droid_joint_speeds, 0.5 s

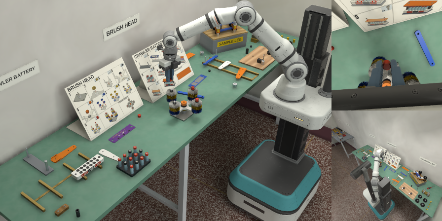R joints 53 40 78 0 62 46, 438 -505 154, 0 -1 -100, -99 15 0, 15. Torso joints 416. Base. Camera 1864 625 1239, -63 -51 -58, -63 78 0

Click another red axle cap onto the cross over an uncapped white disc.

[-0.13, -0.01, 0.08, 0.00, -0.07, 0.31, 1.00, 0.000, 0.000, 0.000, 0.000]
